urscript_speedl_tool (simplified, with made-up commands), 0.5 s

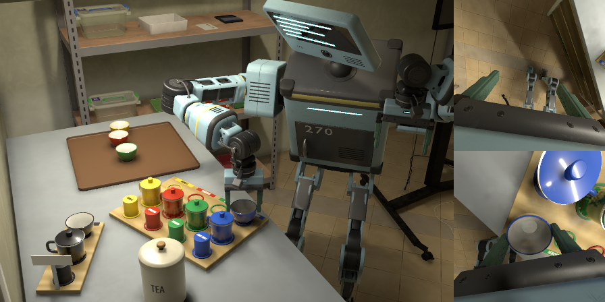R 47 827 1215, 1 100 0, -100 1 1, 79. L 457 597 1163, 0 100 0, -94 0 33, 110. Base. Camera 1654, 0 46 89, 100 0 0

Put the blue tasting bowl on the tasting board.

right: speedl(in_tool([0.000, 0.000, 0.005, 0.00, 0.00, 0.00]), a=5)
right: rq_move(47)
left: speedl(in_tool([0.000, 0.000, 0.000, 0.00, 0.00, 0.00]), a=5)
left: rq_move(0)
set_base([0.000, 0.000, 0.000])
